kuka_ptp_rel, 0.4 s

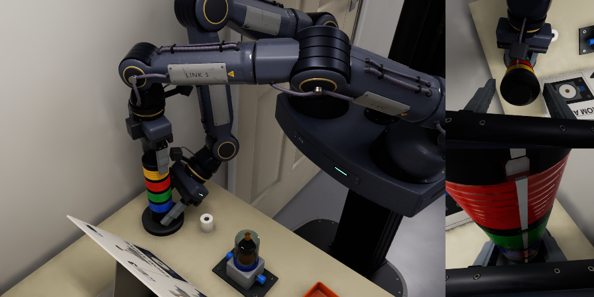R joints -5 66 -5 112 20 -51 -20, 551 -156 832, 77 -7 -64, -9 -100 0, 55. L joints -31 74 17 41 -33 81 -136, 548 -156 1008, 0 0 -100, 6 100 0, 72. Torso joints 587. Base. Camera 822 477 1622, -44 -61 -66, -82 58 1

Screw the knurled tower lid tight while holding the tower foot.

R: GRIP(45.5)
L: PTP_REL {A1 0.02, A2 0.11, A3 -0.02, A4 -0.19, A5 0.02, A6 0.13, A7 -0.01}
L: GRIP(32.0)
